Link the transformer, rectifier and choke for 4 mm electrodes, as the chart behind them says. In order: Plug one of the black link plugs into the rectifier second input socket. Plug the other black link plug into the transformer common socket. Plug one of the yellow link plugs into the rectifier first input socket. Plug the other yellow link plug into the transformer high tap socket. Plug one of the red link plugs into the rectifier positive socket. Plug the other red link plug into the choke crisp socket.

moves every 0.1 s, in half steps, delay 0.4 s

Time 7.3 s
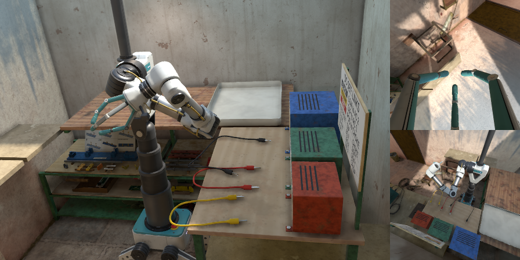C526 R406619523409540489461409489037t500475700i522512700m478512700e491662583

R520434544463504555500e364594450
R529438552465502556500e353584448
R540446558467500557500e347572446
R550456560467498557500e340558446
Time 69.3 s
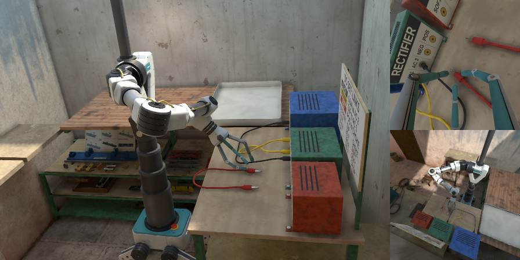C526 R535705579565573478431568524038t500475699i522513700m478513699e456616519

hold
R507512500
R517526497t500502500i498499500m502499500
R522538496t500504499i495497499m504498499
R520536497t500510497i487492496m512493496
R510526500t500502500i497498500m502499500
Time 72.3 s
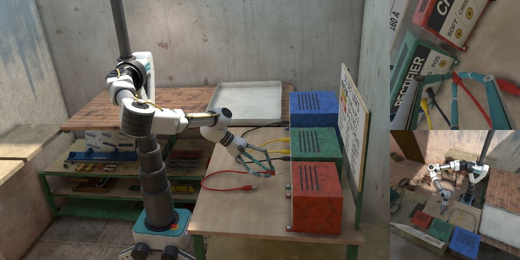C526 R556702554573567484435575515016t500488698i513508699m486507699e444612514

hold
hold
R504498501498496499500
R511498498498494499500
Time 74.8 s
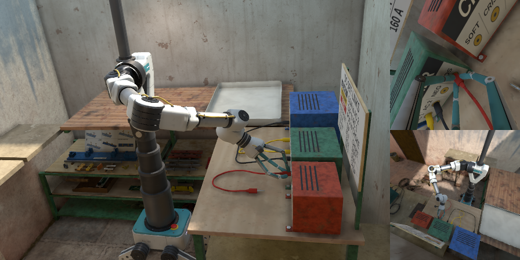C526 R571701550574566488435575512014t500494695i512513699m487511699e452610517

R495500504t500522490i464478481m536480482
hold
hold
Rt500518493i473484488m527486488
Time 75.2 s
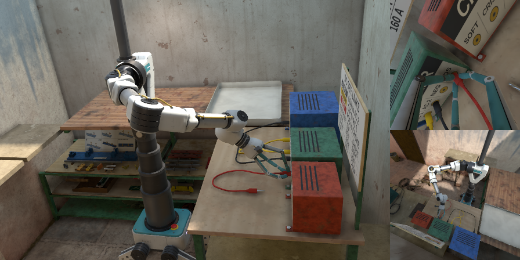C526 R571701550575565488436576511014t500492696i513510699m486508699e451611516

Rt500506498i490494497m510495497
Rt500499500i500501500m499500500
Rt500499500i501501500m499501500
Rt500499500i501501500m499501500
Ri501501500m499501500
R496496502t500499500i501501500
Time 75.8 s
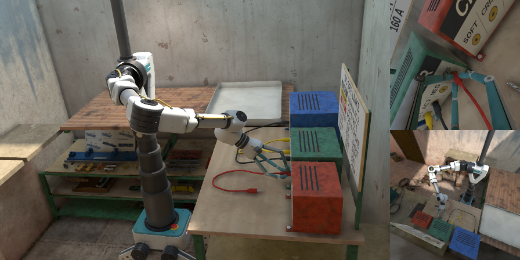C526 R570702550575565488436576511019t500489697i514510700m484508699e450611516

R487484505t500491501i506503500m495504500
R474470506500500503500t500487501i506502500m495503500e480482493
R449456506499500504500t500490502e459476486
R426450501501502506500t500496501e434472475
R402462489500502507500m499501500
R389478477500502507500
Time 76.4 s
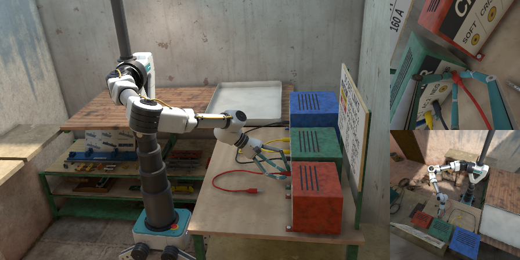C526 R569701551575565488436576511029t500482698i519513700m481511699e450611516

R383496468501502508500i501499500
R382510466501500508500
R391528467501500508500
R406546473500502507500
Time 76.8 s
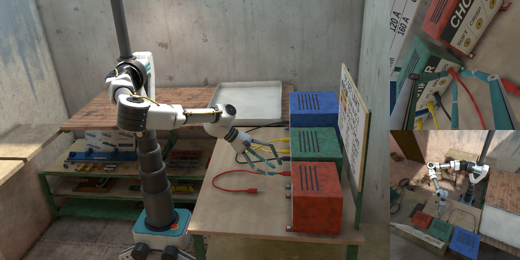C526 R557694550572568487433574512037t500475699i521513700m478512699e441607513

R432552481501502506500
R455550490
R476534495500500503500
Re499500502
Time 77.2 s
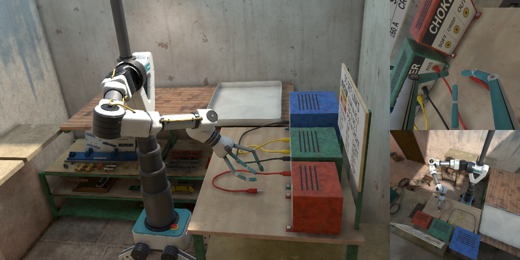C526 R538697544569571487430571513038t500475699i522512700m478513699e422609509

hold
hold
hold
R499498502
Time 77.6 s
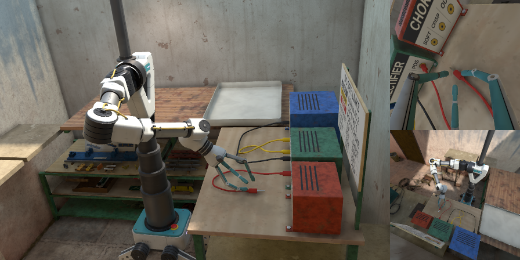C526 R531705542568572487429569514038t500475699i522512700m478513699e415612509

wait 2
R509512501
R518526498t500502500i498499500m502499500
R523536499t500503500i495497499m505497499
R518536498t500511497i485492495m514492496
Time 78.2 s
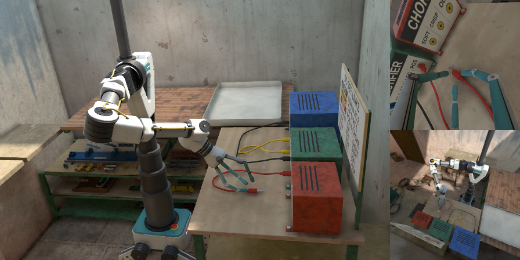C526 R531705542567573487429569514038t500475699i522512700m478513699e415611509

R512524501t500501500i497499500m502499500
R504512501t500497501i505503502m496502502
Ri506506503m494505503
Rt500501501i499501501m500501501
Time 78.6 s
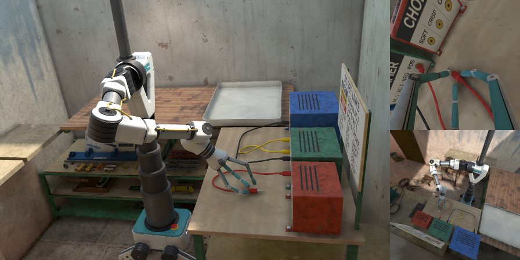C526 R533709542567573487429569514033t500477699i520511699m480512699e419612509

R499502502t500504501i497499501m503499501
Rt500505500i496499500
Rt500506499i496499500m504499500
Rt500507498i492497498m507498498
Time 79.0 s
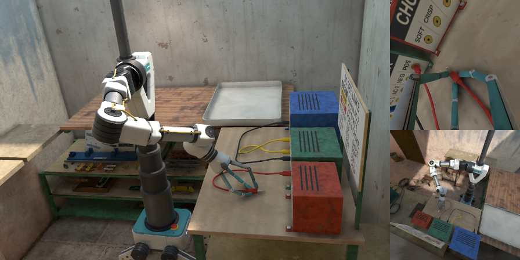C526 R535712541568573487429569514028t500478699i517509699m483509699e422612509

Rt500517494i479489491m521490491
R497498500t500527489i467482483m533482483
R499482494t500526489i466482482m533482483
R500464483498500499500t500526489i465482482m534483483
R505450455498502496500t500523491i464482482m536483482
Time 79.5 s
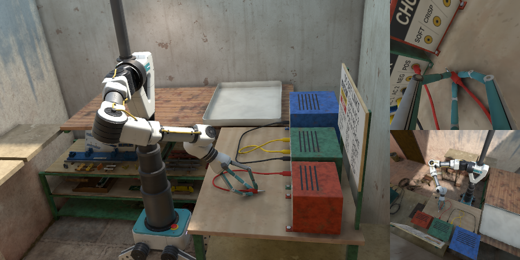C526 R535712541568572487429569514020t500483699i514507699m486507699e422612509

R513444426499502492500i463481481m537482481
R518456398499502492500m537483481
R523468384500502490500
R534480389497504490500e487494498
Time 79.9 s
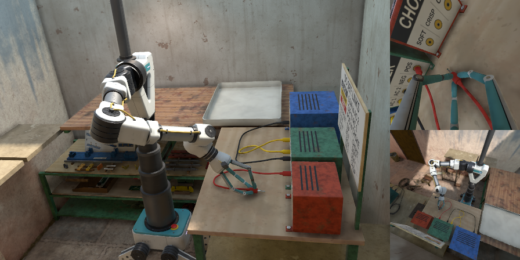C526 R535708538568572487429569513014t500488697i513506698m487505698e419612509

R544488406497504490500
R552492437499502492500t500521492i462482481m538484481
R552496461499502494500
R537498482
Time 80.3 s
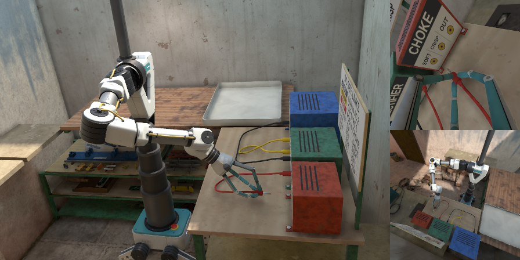C526 R538703523571569486432572514014t500489697i513506698m487506698e412611509

R521498495
R507498500i461483480m539484480
hold
hold
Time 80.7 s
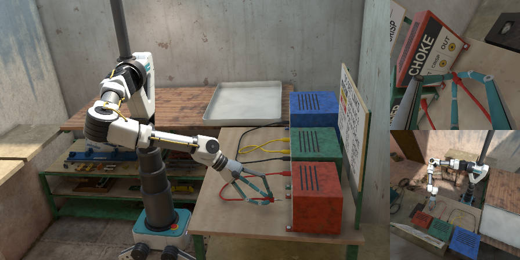C526 R547702512573566484435575514014t500489697i513506698m487506698e415610509

hold
Rt500520493m540485480
hold
hold
R505496503500498497500t500519493i462485481m538486481
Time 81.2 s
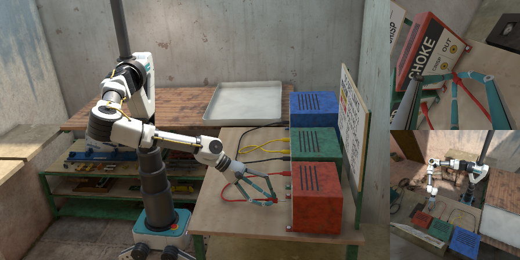C526 R548702511573566484436575514014t500489696i513506698m487506698e418610509

R512496501498496496500t500518494i463486482m537487482
R516498499498494496500
R516498499498496496500t500516494i464486483m537488483
R516498499500496497500t500515494i465486483m536488483
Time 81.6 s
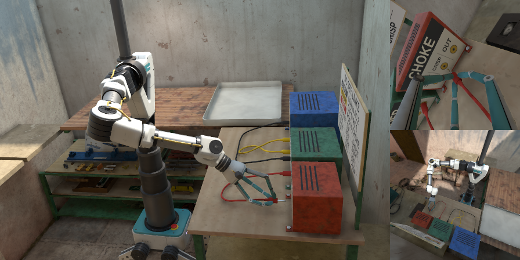C526 R549702511574566484436575514014t500489697i513507698m487507698e418610509

R514498500t500514495i466487484m535489484
R517498500t500513495i466488484m534489484
R520498499t500512496m534489485
R523498499
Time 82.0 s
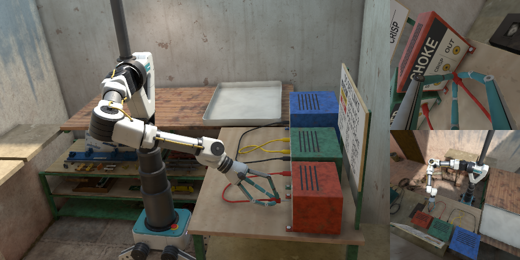C526 R552702510576564485437577512014t500490697i513507698m487507698e420610509

R526496498t500514495i461485480m539486481
R530494499t500516494i458483479m541485479e534490504
R534492497i458483478m542485478e535490505
R537492497i460485480m540486480
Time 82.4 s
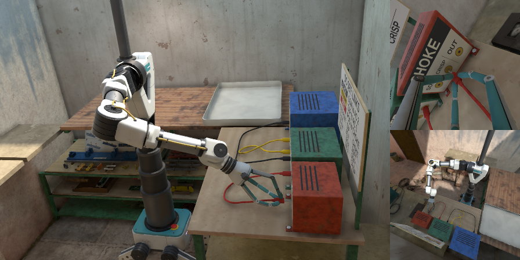C526 R555702509576564486437577511014t500489697i513508698m487508698e423610509

R538490495
R540492496
R538492495t500512496m541484480e530506506
R528492498e519508504
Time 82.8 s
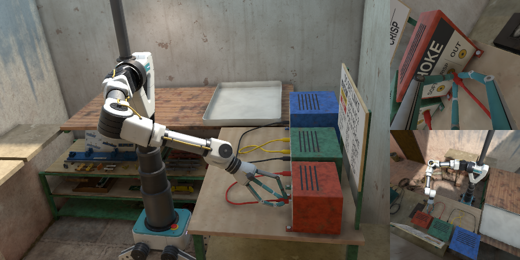C526 R559702508575564486437577512014t500492696i513509698m487509698e428609510

Rt500518492i465475482m535476482
R512498501
R498500503
R492502504
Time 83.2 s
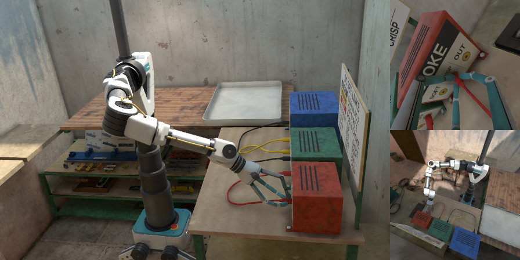C526 R562701508575565486436576512015t500494696i512512698m487512698e431608510

R491500506
Rt500519491i465479482m535479482
R497498505t500521491i466480483m535481483
hold
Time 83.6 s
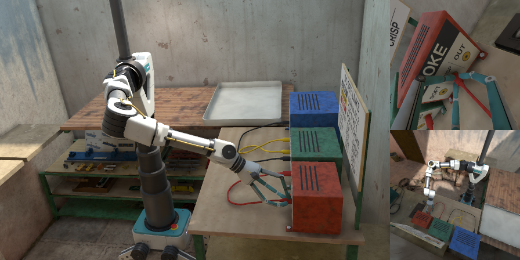C526 R561701508575565486437576512013t500494696i513510698m486510698e430609510

hold
Rt500511496i482490493m518491493
Rt500499500i499500500m500500501
Ri501500500m499500500
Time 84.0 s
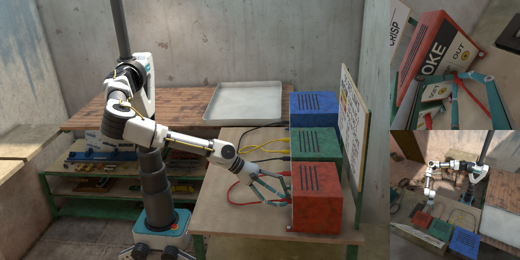C526 R561702508576564486437577511013t500492696i513508698m487508698e429610510

Rt500499500i501501500m499500500
Rt500499499m500500499
Rt500499500
R491490506500502503500t500494501i504502500m496502500
R481478509501502506500t500490502i507503500m493504500
R465458512502502511500t500491502m495503500
R447436516503502520500t500488502i508504501m493505501
R435416520504502525500t500485501i510506500m490506500
